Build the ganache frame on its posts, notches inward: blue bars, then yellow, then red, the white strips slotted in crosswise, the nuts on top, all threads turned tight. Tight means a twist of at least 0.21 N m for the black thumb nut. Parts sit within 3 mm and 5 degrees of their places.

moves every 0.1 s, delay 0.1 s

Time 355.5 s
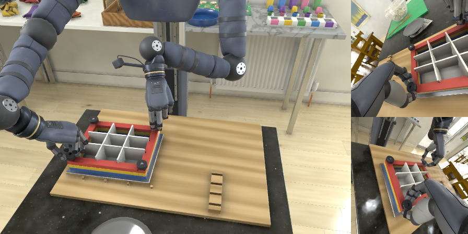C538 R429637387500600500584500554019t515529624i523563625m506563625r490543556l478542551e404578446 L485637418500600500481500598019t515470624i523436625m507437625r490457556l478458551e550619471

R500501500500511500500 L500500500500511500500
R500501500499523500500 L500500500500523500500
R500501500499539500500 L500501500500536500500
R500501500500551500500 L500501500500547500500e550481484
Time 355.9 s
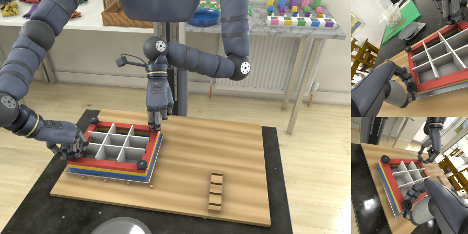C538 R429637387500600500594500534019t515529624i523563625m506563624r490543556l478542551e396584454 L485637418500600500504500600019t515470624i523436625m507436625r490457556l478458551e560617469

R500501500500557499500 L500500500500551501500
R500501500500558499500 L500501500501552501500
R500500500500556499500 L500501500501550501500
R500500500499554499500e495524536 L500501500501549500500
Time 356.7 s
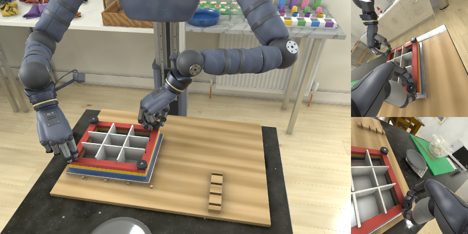C538 R429637387500600500532500405019t515529624i523563625m506563625r490543556l478542551e390605481 L485637418500600499600500508019t514471624i523436625m507437625r490457556l478458551e582594447

R500500500500558500500 L500501500501552500500t504472490
R500500500500558500500 L500501500501553500500
R500500500500558501500e549509481 L500501500500553500500
R500500500501558501500 L500501501500553500500
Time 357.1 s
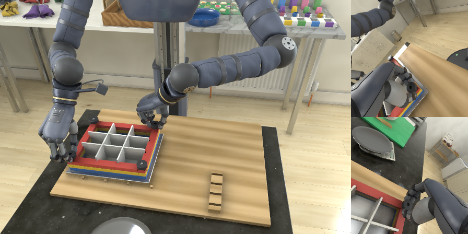C538 R429638387501600500451500413019t515529624i523563625m506563625r490543556l478542551e409612478 L485637418500600500578500437019t515471624i523436625m507437625r490457556l478458551e569588436

R500499500501552501500e545495474 L500500501500548500500
R500499500500543501500 L500500500500540499500
R501499501500528501500 L500500500500527499500
L500500500500512500500
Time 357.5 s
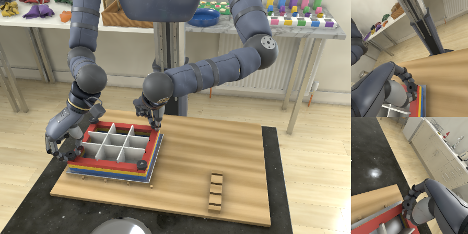C538 R429637387500600499407500464019t515529624i523563625m506563625r490543556l478542551e425610469 L485637418500600500524500403019t515471624i523436625m507437625r490457556l478458551e555585429

R500499500501503500500 L500500501500503500500
hold
Rt504526491m499491497 Lt502474490i499512496m499513494
R500499500500499500500t502513497i499492498m500496499 L500500500500498500500t501487496i499506498m500506497
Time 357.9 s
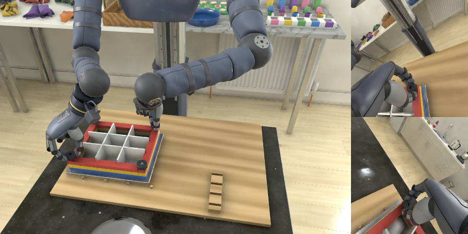C538 R429637387500600500405500469019t515529624i523563625m506563625r490543556l478542551e425610468 L485637418500600500519500402019t516471624i523436625m507437625r490457556l478458551e554584429

R500499500500496500500t500499500i500501500m501500500 L501500500500496500500t500501500i499500500m500499500
R500500501500486500500t500498500i500502500m501502500 L501501501500486500500t500502500i499498500m500498500
R501500500500472500500t500498500i500503500m500503500 L500501500500472500500t500503500i500497500m500498500
R501500500500457500500t500497500i500503500m500504500e460505521 L500500500500458500500t501503500i500496500m500497500
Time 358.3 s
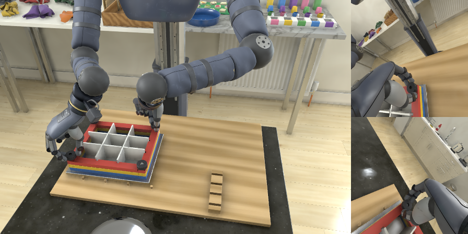C538 R429637387500600500410500456023t516526625i523565626m507565625r490543556l478542551e420611472 L485638418500600500533500406024t515473625i523435625m506435625r490457556l478458551e559586431

R500500500500447500500i500503500 L500499500500448500500m500497500
R499500501500442500500 L500500501499444500500i500499500
R500500501500440499500i500502500r500498503l500499503 L500500501499443500500t500501500i500501500r500501502l500501501
R500500501500440499500m500501500r500497504 L500499500500443501500i500501500m500499500r500503503l501502503e532513530
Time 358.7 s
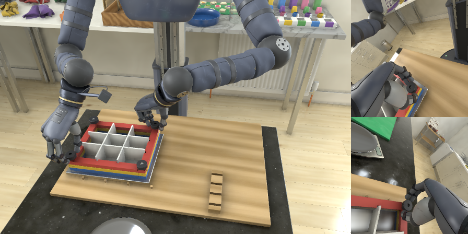C538 R429637387499600501467501405029t516524625i523568626m507568625r490543556l478542551e399609480 L485638418501600500589499454029t516476625i523431625m506432625r490457556l478458551e576591441

R500500501499441499500t499501500r500498506l501498506 L500499500500444501500i501500500r500503504l501502506e520523536
R499500500499443499500 L500500500500446501500r500501506l500501503
R499499499500446499500l500500503 L499500500499448500500t499500500i500499500r500500505l500500502
R499499499500447499500r500500502l500500502 L499499500499449500500r500501503l500500502e485530530
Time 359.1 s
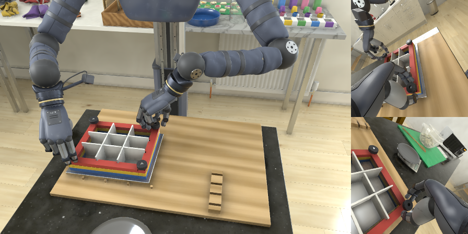C538 R429638387499600500550501413029t515524625i523569626m507569625r490540562l479539557e385598478 L485638418500600501595500533029t516476624i524432625m506431625r490460562l478460556e581600455

R500500499500446499500r500500502l500500502e498475470 L499499500499449500500r500500502
R499500499500445499500r500500502 L500500500500447500500r500500502
R499499499500444499500r500500502 L500500499500445499500l500500502
R501499500501443499500r500500502l501500501 L500500500500445499500t500499500
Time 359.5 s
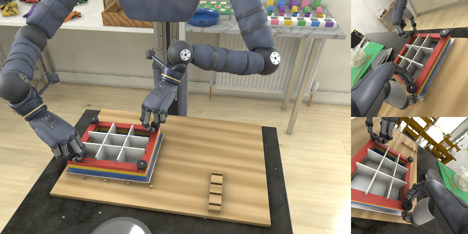C538 R429638387499600500597500475029t515524625i523569626m507569625r490540565l478539559e388589464 L485637418499600501546500589030t515476624i523431625m506431625r490460565l478460558e567614467

R501499500500450500500 L500500501500452499500r500500501l501500501e449517512
R501499500500462500500 L500500501500462499500e461508502
R500499500500479500500 L500500501500479498500l501501501
L499500501500493498500
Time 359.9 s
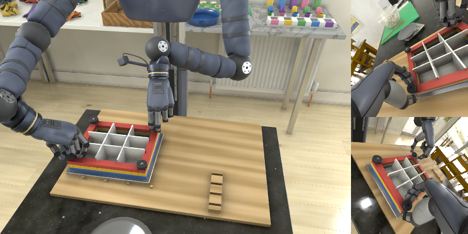C538 R429637387501600500592499538029t515524625i523569626m507569625r490540566l479539560e399581450 L485637418499600500484500599029t515475624i523431625m506431625r490460566l479460559e552619470

R500500501500499501500 L499500501500499499500
hold
R500500500t500505500i500495500m500496500 Lt500495500i500503500m500504500
R500500499500501500500t500506500m500495500 L500500500500501500500i500504500m500505500
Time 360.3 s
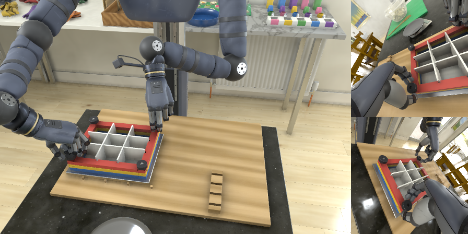C538 R429637387500600500591500541029t515525625i523569626m507569625r490540566l479539560e399581450 L485637418500600500482500598029t515475624i523431625m506431625r490460566l479461560e551619470

R500500500500502500500t500506500i500494500m500495500 L500500500500502500500t500495500m500505500
R500500500500502500500t500500499i500494500m500495500 L501500500500502500500t500500499i500504500m500502500
R500501500500503500500t501506498i500497499m499498499 L500500500500503500500i500504500m500500499
R500501500500505500500t502518495i499493497m499493497r500500498l500500498 L500500500500505500500t501489497i500504499m500505498r500500499l500500499
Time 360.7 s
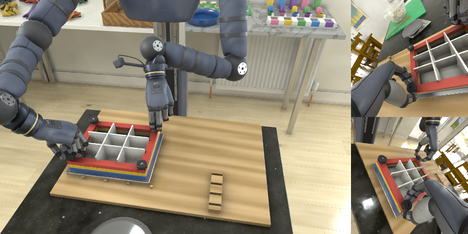C538 R429637387500600500592500539022t515527625i524564626m507564626r490540566l479539560e399581451 L485637418500600500484500599023t515473625i523435625m506434626r490460566l479461560e552619470

R500500500500509500500t503528491i498489496m499489495r500500497 L500500500500509500500t502477493i499508497m499510496r500500497l500500497
R500500500500521500500t503530489i498487495m500488494l501500497 L500500500500521500500t502477493i499508497l501500497
R501500500500535500500i498486495r500500497 L500500500500535500500t501479494r500500497e538487489
R501500501500546500500m499487494r500500497l501500498 L500500500500546500500t502477492i499509497m500510496r500500497l501499497
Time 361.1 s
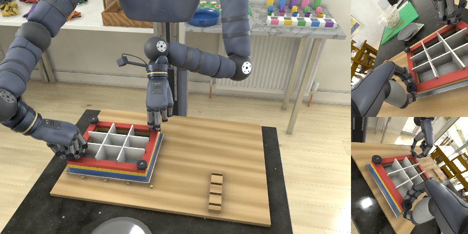C538 R429637387500600500599500516019t514530624i524563625m506564625r490540563l479539557e392586458 L485637418500600500507500600020t515471624i524436625m506436625r490460564l479461557e561616468

R501500500500552500500m499487495l500500498e469518541 L500500500500553500500t502474491i498510497m500511496
R501500500500553499500t505528489r500500497l500500498 L500500500500554501500t503472490i498512496m500512495r500500497
R501500500499551499500e485517535 L500500500501553501500r500500497l500500498
R500500500499550499500t506528489r500501497l500501498 L500500500501552501500l500500498
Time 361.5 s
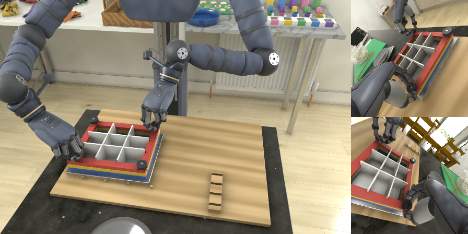C538 R429638387500600500584501445018t513530624i525563625m506564625r490540560l479540555e382593474 L485637418501600499573500568019t515470624i523436625m506436625r490460560l479460554e579604457

R501500500500551500500 L500500500501551501500t502473490r500499497l500500498
R501500500500551500500e514521514 L499500500501551501500
R501500499500552500500r500501498l500501498 L499500500501552501500
R500500499500554500500 L499500500500554501500r500499499l500499499
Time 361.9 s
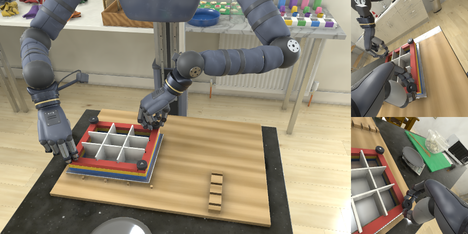C538 R429638387500600500525500403018t514530624i525563625m506564625r490541558l479541553e387602481 L485637418501600500600499499019t515470624i523436625m506436625r490460557l479460552e581592445

R500500499500555500500 L499500500500556501500
R500500499500556500500i497486495r500501499 L499500501501557500500
R500500499501557501500 L498500501501557500500r499499499l500499499
R500499499501552501500e548504476 L498500501500552500500
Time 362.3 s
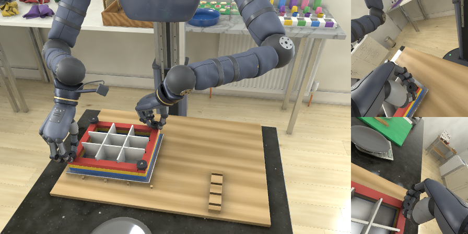C538 R429638387501600499448500415018t514530624i525563625m506564625r490542556l478541551e406610476 L485637418500600500568500427019t515470624i524436625m506436625r490459557l479459551e566587434

R500499500501543501500 L498500501500543499500
R500499500501529501500 L498500501500529499500
R500499500501514501500 L499500501501514499500
L499500502
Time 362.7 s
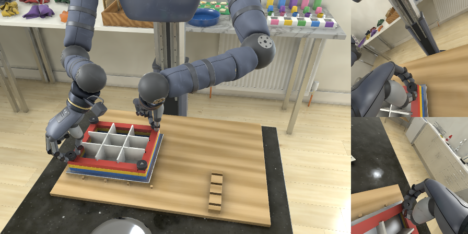C538 R429638387501600499411500454018t514530624i524563625m506564625r490542556l478541551e418609470 L485638418499600500521500402019t516470624i524436625m506436625r490458556l478458551e555584429

hold
hold
R500499500500498500500t503515496i498493498m500493497 L499500502499498500500t500486496i499506498m500506498r500499500
R500499500500493500500t500499500i500499500m500499500 L499500502499494500500t501500500i500501500m500501500r500500499
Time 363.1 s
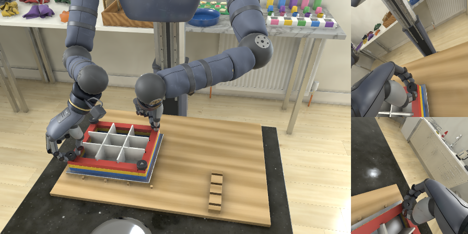C538 R429638387500600500411500454019t514529624i524563625m506564625r490542556l478541551e418609470 L485638418500600500521500402019t516471624i524436625m506436625r490458556l478458551e555584429

R500499500500480500500t500499500i500501500m500501500 L499500501500481500500t500501500i500498500m500499500r500501500
R500500500500466500500t500498500i500503500m500503500 L499500501500466500500t500502500i500497500m500497500r500501500
R500500501500454500500t500498500i500504500m500504500e456498520 L500501501500453499500t500502500i500496500m500496500
R500500501500447500500t499497500i500504500m500504500 L501501501500446500500i500498500r500499500
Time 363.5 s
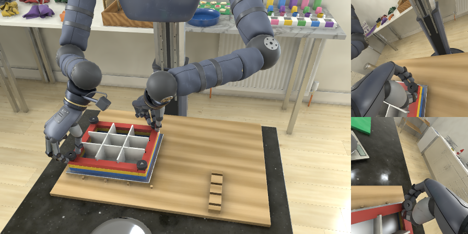C538 R429637387500600500440500420025t515526625i524566625m506567625r490542556l478541551e406610476 L485638418500600499562499421026t515474625i524433625m506434625r490459556l478458551e565588434

R499501502500444500500i500502500m500502500 L501500501500443500500i499500500
R499501502500444499500r500499502l500499501 L501499501500443500500i500501500
R499500501500445499500r500499504l500499503 L500500501500445501500t500501500r500501502l500501501e527517532
R499500500500447499500t501500500i500501500 L500500501500447501500r500500503l500501503e515525536
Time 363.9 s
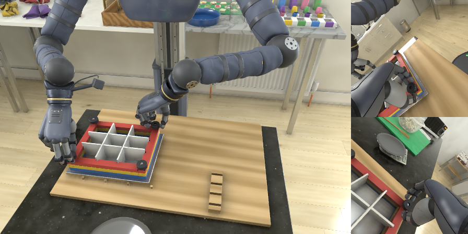C538 R429638387499600500518501402029t514524625i524568625m506569625r490541558l478541552e387602480 L485638418501600500600499492027t515475625i524433625m506432625r490458556l478458551e580593446

R499500500500449499500t501501500r500499506l501499505 L500500500500448500500i500499500m500499500r500501503
R499500500500450499500e487475482 L500500499499449500500
R499501499500450499500i499500500r500499505l500500503 L500500500499449500500r500500502l501502503
R499501499500450499500r500500502l500500502 L500500500499448500500r500500502l501502503
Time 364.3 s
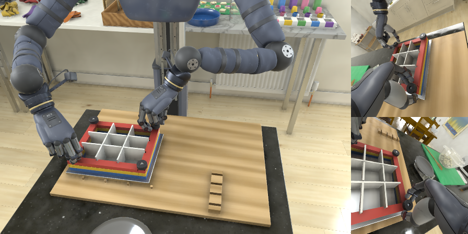C538 R429638387499600500580501439029t515524625i524569625m506569625r490540564l479540557e381592473 L485637418500600501578500562029t515476625i524432625m506431625r490459559l478460554e579605458

R500500500500448499500r500500502l500500502 L500500499500447499500r500501506l501501503
R500500500500445500500 L500500499500445499500i500499500l501501503
R500500500500447500500 L500500500500446499500l500500502
R501500500500455500500 L501500501500454499500r500500502l500500502e452515512
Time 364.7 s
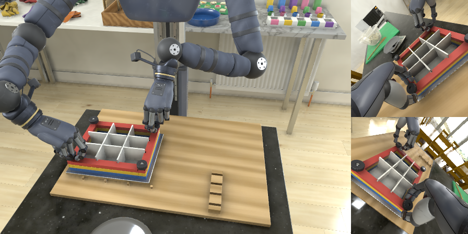C538 R429638387500600500599500512029t515525625i523569625m506569625r490540566l478540559e392585457 L485637418498600500512500599029t515476625i524431625m506431625r490460565l479462558e560617469

R501499500500468500500e524480472 L501500501500467498500
R500499500500484501500 L501500501500483498500
R499499500500495501500 Ll500500501
R500500501
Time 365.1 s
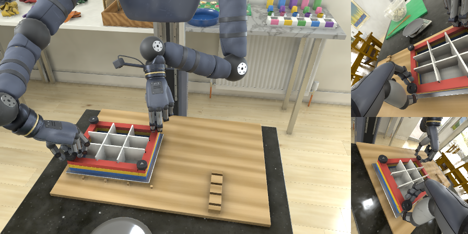C538 R429638387500600500591500541029t515524625i523569625m506569625r490540566l478540559e398579450 L485637418499600500481500598029t515476625i524431625m506431625r490460566l479461559e551619471

hold
Rt500506500i500495500m500495500 Lt500494500i500504500m500504500
R500501500500501500500 L500500500500501500500
R500500500500502500500t500501500i500495500m500495500 L500500500500502500500i500504500m500504500
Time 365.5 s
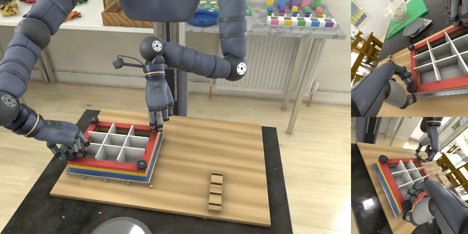C538 R429638387500600500592500540024t515526625i523565625m506565625r490540566l478540559e398579450 L485637418500600500482500598024t515473625i524433625m506434625r490460566l478461560e551619470

R500500500500503500500i500495500m500495500 L500500500500503500500t500500499i500504500
R500500500500504500500t501510497i500497499m500496498 L500500500500504500500i500502500m500499500
R500500500500506500500t502522493i499493497m500492496r500500497l500500498 L500500500500506500500t500489497i499503499m500504498r500500499l501500499
R499500500500512500500t503532489i498489496m499488494 L499500500500512500500t501478494i499507498m500509497r500500497l501500497e515496495
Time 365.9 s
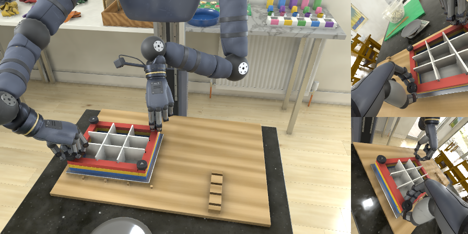C538 R429638387500600500594500535021t515527624i524563625m506564625r490540565l478540559e396580451 L485637418500600500488500599023t516473624i524435625m506434625r490460566l479461560e553619470

R500500500500525500500i498488496m499487494l501500497 L500500500500525500500t502475492i499509497m500511496
R501500500500538500500r500500497 L500500500500538500500t502478493m500509497r500500497l501500497
R501500500500548500500t503528490i498487496m500486494l501501498 L500500500500549500500t502476492i498510497m500511496r500500497l501499497e549478483
R500500500500552500500t503526490i498488496m500487494r500500497l500501498 L500500500500553501500t502473490i498511496m499512495r500500497
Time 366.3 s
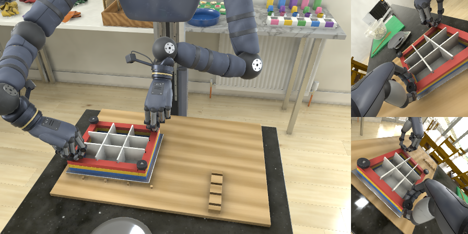C538 R429638387499600500599501485019t515529624i524563625m506564625r491540561l479540556e386586463 L485638418501600500538499592020t515471624i524436625m506435625r490460562l479461556e568613465

R500499499500551499500t502520494i499492498m500490496r500500497l500500498 L500500500500552501500t503472489i498512496m499513494r500500497l500500498
R500499499499549499500t502522492i498491497m500489495l500500498e485513531 L499500500500550501500r500500497l500500498
R500499499499548499500t502525491i498489496m500487494r499501497l500501498 L499500500501549501500t502473490m500513495l500500498
R500499499500547499500t502528490i498487496m500486494l500501498 L499500500501547501500
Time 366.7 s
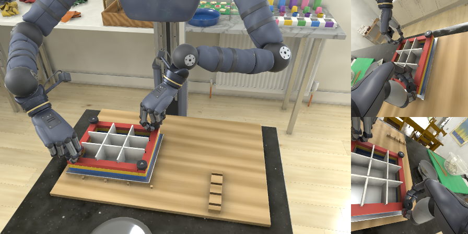C538 R429638387500600500564500423019t516529624i524563625m506564625r490540558l479541553e379592476 L485638419501600500591499542019t516470624i524436625m505435625r491460559l479460553e582600454

R499499499500548500500l500501498 L498500499501548501500r500499498l500499499
R499499499500551500500i498488496r500501499 L498500500500551501500
R499499499500554500500 L498500500500554501500
R499499499500555500500 L497500500501556500500r499499499l500499499
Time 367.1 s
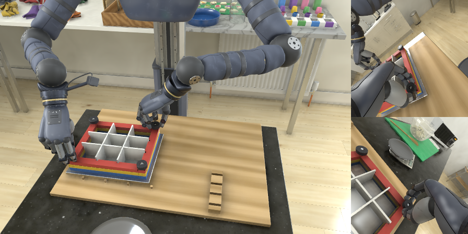C538 R429638387500600500496500400019t515530624i524563625m507565625r490542557l478542551e387601479 L485638418500600499595500470019t517470624i524437625m505436625r491460557l479460552e578590442

R499499499500556500500r500501499 L497500501501557500500
R498498499501556500500 L497500501500557500500
R498498500501552501500 L497500502500552500500t499472489m500511495r500498499
R499498500501543501500 L497500502501543500500
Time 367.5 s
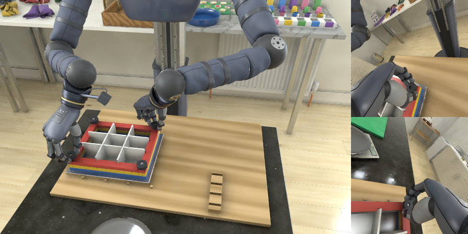C538 R429638387501600500426501433019t515529624i524563625m507565625r490542556l478542551e407608472 L485638418499600499545500411019t518470624i524437625m506436625r490458556l478459551e561586432

R499498501500529501500 L497500502501529499500
R499498501500513501500 L497500502500514499500
Lt497473489
hold
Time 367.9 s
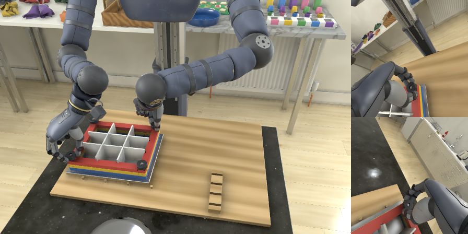C538 R429638387500600500411500455019t515529624i524563625m507565625r490542556l478542551e414607468 L485638418500600500520500402019t518470624i524436625m506436625r490457556l478459551e555584429

R499498501500500500500
R498498501500499500500t502514496i499494498m499492497 L496500503500499500500t498486496i499506499m500506498
R498498501500497500500t501500500i500500501m500499500 L496500503500497500500t501500500i500501500m500501500
R499498501500488500500t500499500i500502500m500502500 L497500503500488499500t500501500i500499500m500499500
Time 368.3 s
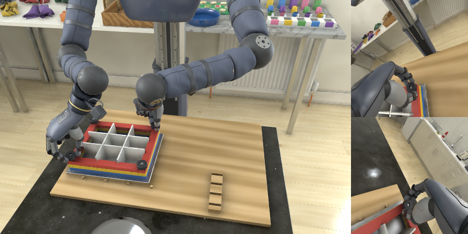C538 R429638387500600500412500453021t515528625i524563625m507565626r490542556l478542551e414607469 L485638418499600500522500402021t518472624i524436625m506436625r490457556l478459551e555584429

R499499501500473500500t500498500i500503500m500503500e472499511 L497500502500473499500t500502500i500497500m500497500
R499500501500459500500t499498499i500504499m500504499 L498501501500459500500t500501500i500496500m500496500
R499500501500450500500t499498500m500503500 L500501501500449500500i500497500m500497500
R500501502500445500500t499498499 L501500501500444500500t500499499i500500499m500499500
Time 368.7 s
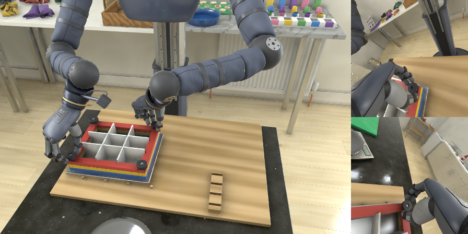C538 R428637387499600500448500415029t515524625i524567625m507569625r490542556l478542551e399606475 L484638418500600500569500428029t517476625i524432625m506432625r490457556l478459551e567589435

R501501502500443499500 L501500501500443500500i500501500
R501501502500444499500i500501500r500499502l500499501 L500500501500444500500t501498499
R500500501500447499500t500501500r500497503l501497503 L500500501500447500500e521520532
R499500500500450499500r500498506l500498505 L500499500500449500500
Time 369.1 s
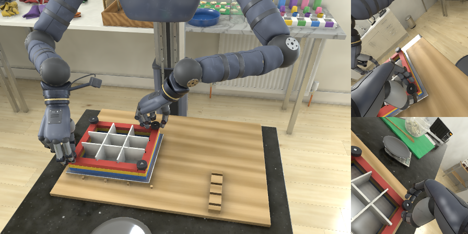C538 R429638387499600500526501403031t515523624i524568625m507569626r490541558l478540552e383597479 L484638418500600500600500500028t517476624i524433625m506432625r490457556l478459551e581594447

R500500500500452499500l500499503e483473487 L500500500500451500500e500526531
R500500500500454499500r500500503l500500502 L500500500499453500500
R499501500500453499500i499500500r500500502l500501503 L500500500499452500500
R500501500500451499500r500500502 L500500499499450499500
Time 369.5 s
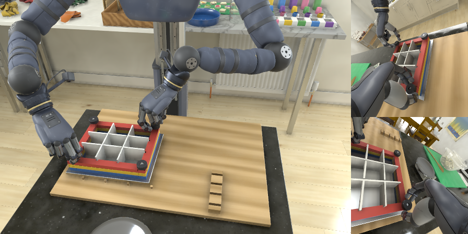C538 R429638387499600500582501442030t515524624i524569625m507569626r490540562l478539556e379588472 L484638419500600501576500564026t518474624i524433625m506432625r490457556l478459551e578605459

R501500499500449499500r500500502 L500500499499448499500t499501500i500499500m500499500r500500503l500500503
R501500499500447500500r500500502l501500501 L500500499499445499500t498501500r500501504l500501503
R501500500500449500500r500500502 L500500500500447499500i500498500m501499500r500502507l501502506
R500500500500456500500 L501499500500455499500t498501500r500501504e454513508
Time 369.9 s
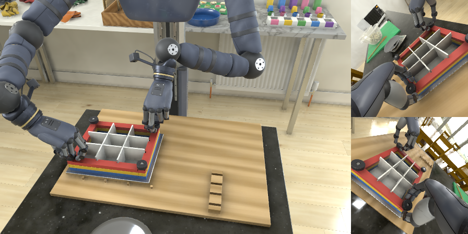C538 R429638387500600500599500513030t515524624i523569625m507569626r490540565l479540559e391583456 L484638418499600501511499599028t517475624i524432625m506432625r490458560l478460555e559617469

R500500501500469500500l500499501e524482474 L501499500499468499500r500499503l500500503
R500499500500485501500 L501499500499484499500r500500502l500500502
Ll500500502
R500500501 L500500501
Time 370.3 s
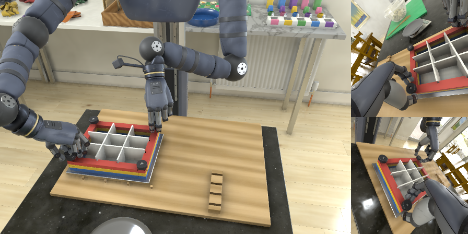C538 R429638387500600500591500541030t515524624i523569625m507569626r490540566l478539559e397578449 L485637418500600500482500598029t515476624i524431625m507431625r490459564l479461558e551619470

R500500501500500500500 Lr500501501
Lr500501501
Lr500501501
Lr500500501
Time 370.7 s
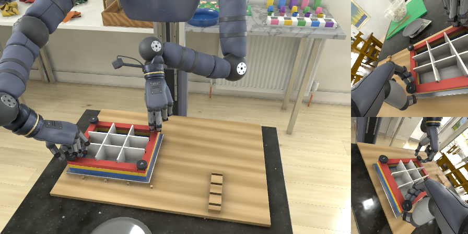C538 R429638387500600500591500541030t515524624i523569625m507569626r490540566l478539559e397578449 L485638418500600500482500598029t515476624i524431625m507431625r490460565l479461559e551619470

R500500500
R501500500
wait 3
R500500500500501500500t500504500i500497500m499494499 L500500500500501500500t500497500i499504500m500504500
R500500500500502500500
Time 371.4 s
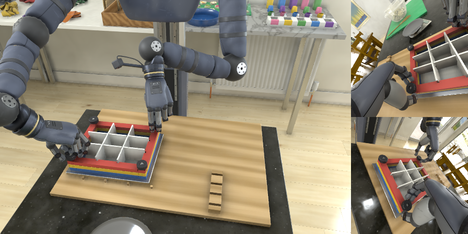C538 R429638387500600500591500541029t515524624i523569625m507569626r490540566l478539559e398578449 L485638418500600500482500598029t515476624i524431625m507431625r490460566l479461559e551619470

R500500500500502500500t500501500i500497500m500495500 L500500500500502500500t500497500i500504500m500504500
R500500500500503500500t500499500i500497500m500496500 L500500501500503500500t499497500i500504500m500499500
R500500501500505500500i500497500m500501500 L500499501500505500500t499502500i500504500
R500500501500509500500i500497500m500501500 L500500501500509500500i500504500
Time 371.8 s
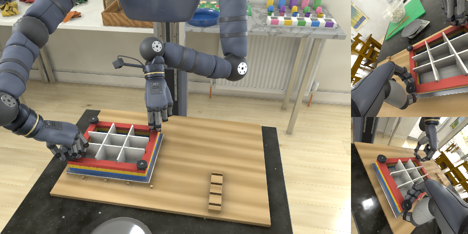C538 R429638387500600500593500537024t515525624i523565625m506563625r490540566l478539559e396578450 L485638418500600500486500599023t515473624i524436625m507433625r490460566l479461559e552619470

R500500500500521500500i500496500 L500500500500522500500t501492498i499504498m500505498r500500499e525493492
R499500500500535500500t501506499i500499500m500498499 L500500500500535500500t502481495i499508497m499510497r500500497l500500497
R499500500500546500500t502514497i499496499m500494498r500501498l500501498 L500500501500546500500t503473491i498512495m499514495l501500497
R499500500499551500500t502521494i498492497m500490496r500500497l501500497 L499499501500552501500i498512496r500500497e550473479
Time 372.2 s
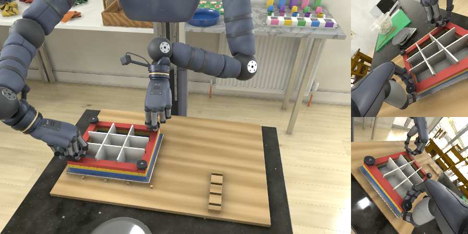C538 R429638387499600500600501500023t515526624i524564625m506564625r490540566l478539559e386584461 L484638418501600500524500597020t516471624i524438625m506435624r490460564l479461558e566614465

R500499501499551499500t502520494i498490496m500490496l501501497 L500499500501552501500t500475491i498512496r500500497l501499498
R500499500500548499500t502521493i498488496m499489496r500500497l501501498 L500499500501549501500l500500498
R500499500500546499500t503524492i498488496m499487495r500500497l501500498e489509524 L499499500500547501500r500500497l500500498
R500499500500545500500t504525491i498487495l500500498 L499499500500546501500i498510497r500500497l500500498
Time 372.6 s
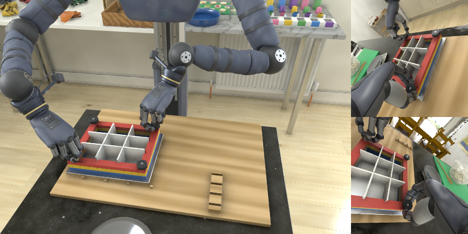C538 R429638387500600500575501433019t514528624i523563625m506563625r490540562l479540556e377588474 L484638419501600500583499556018t517471624i524439624m506436624r490460561l479460555e581601455

R500499500500546500500t503522492i498489496m500489495r500500497l500500498 L499499499500546501500
R500499500500548500500t504525491i498487495m500487494l500500498 L498500499500548501500r500499498l500499498
R500498500500550499500r500501497l500501498 L498500499501550501500e483486474
R500498500500552500500l500501498 L497499499501553501500t498474490r499499498l500499498
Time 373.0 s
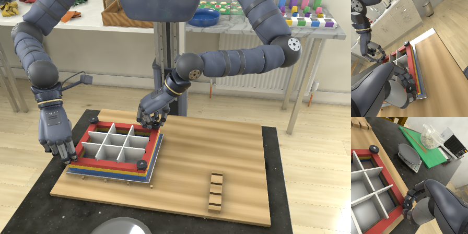C538 R429638387500600500516500401019t514529624i523563625m506563625r491540559l479540553e382595478 L485638419501600500600499490018t518471624i523440625m506437624r491459558l479460553e579591443

R500498500500555500500 L496499500500555501500
R499498500501556500500r499501499l500501499 L496500500500557501500
R499498500501555500500 L495499500500556501500t496474490m500509496r500498499l500499499
R499498500501548501500 L494499500501549500500
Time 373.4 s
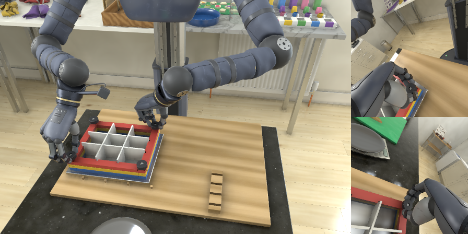C538 R429638387501600500441500419019t515529624i523563625m506563625r490541557l478541552e400604472 L485638419500600500562500422018t518471624i524439625m506437624r490459556l478459551e564587433

R500498500501539501500i498487496r500501499l500500499 L494499501500539500500
R500497501501523501500 L494499501500523500500
R500497501501509500500 L493499502500509500500t494474490
L493499502
